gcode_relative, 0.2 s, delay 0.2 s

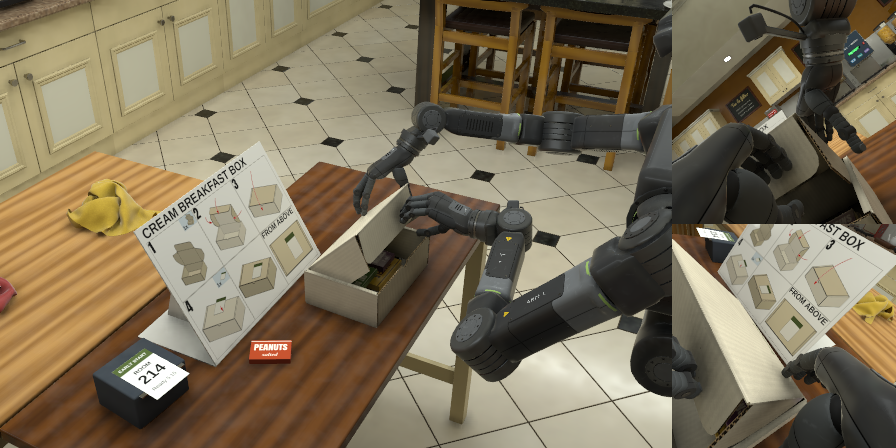R 601 -120 126, -16 23 -96, 82 58 0, 96, tips 15 -12 123, 22 98 126, 4 106 125, -13 107 122, -28 103 103. L 507 -66 143, 75 -1 -66, -66 0 -75, 32, tips 15 -24 124, 21 -72 125, 4 -71 125, -12 -70 121, -27 -72 109. Base. Camera 29 1181 969, 40 -75 -53, -88 -47 -1

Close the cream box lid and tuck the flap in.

T1 G91 G1 X-14.2 Y1.4 Z12.3 A-2.0 B-1.8 C1.7 S95.7
T1 M100 (index) -0.3 1.4 -0.6
T2 G91 G1 X-0.8 Y0.5 Z-0.8 A0.1 B4.4 C0.0 S30.7
